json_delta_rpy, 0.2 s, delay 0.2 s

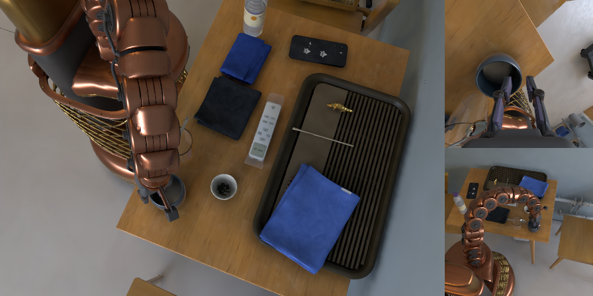R 326 -394 78, -14 -16 -98, -61 -76 21, 29. Camera 563 -518 999, -12 30 -94, 93 36 -1

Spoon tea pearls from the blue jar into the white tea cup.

{"arm": {"position": {"x": -0.3, "y": 11.6, "z": 6.9}, "rotation": {"roll": -0.5, "pitch": 3.9, "yaw": 7.5}}}
